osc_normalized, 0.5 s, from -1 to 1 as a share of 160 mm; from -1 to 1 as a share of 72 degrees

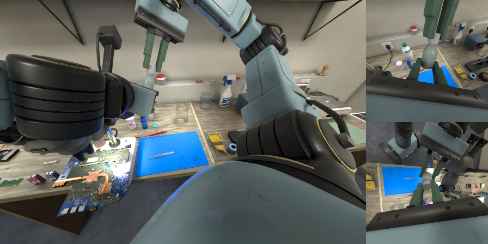R 331 -289 397, 2 47 -88, 44 79 43, 20. L 332 -254 334, 44 -80 -41, -90 -38 -24, 29. Camera 72 -69 483, 46 -62 -64, -80 -59 0

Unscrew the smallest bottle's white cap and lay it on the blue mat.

[-0.005, -0.011, 0.027, -0.014, -0.292, 0.551, 1.00, 0.000, 0.000, 0.000, 0.000, 0.000, 0.000, 0.99]
